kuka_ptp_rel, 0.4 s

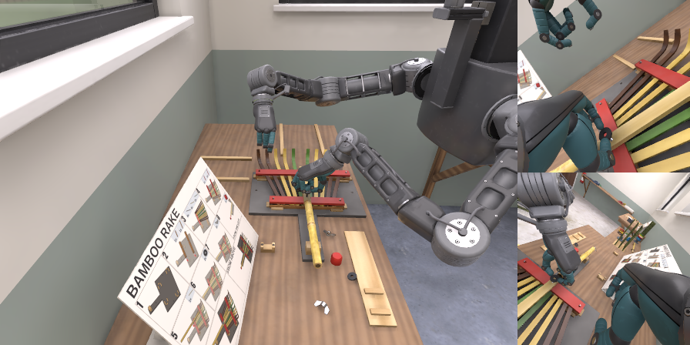R joints 73 20 -52 67 88 -85 -44, 622 -50 181, 0 0 -100, 9 100 0, 25, tips 16 19 106, 16 75 108, 6 43 74, -10 40 66. L joints 51 31 -64 115 27 -87 59, 508 36 56, 2 -1 -100, -98 17 -3, 9, tips 18 -30 107, 18 -62 108, 6 -44 64, -10 -43 57. Torso joints 278. Base. Camera 771 818 650, -11 -84 -54, -99 14 0

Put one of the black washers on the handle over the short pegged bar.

R: GRIP(24.8)
L: PTP_REL {A1 -0.83, A2 0.29, A3 -0.64, A4 0.17, A5 -1.77, A6 1.05, A7 0.52}
L: GRIP(4.7)
L: SET_thumb({thumb_x -1.0, thumb_y 0.0, thumb_z 0.0})
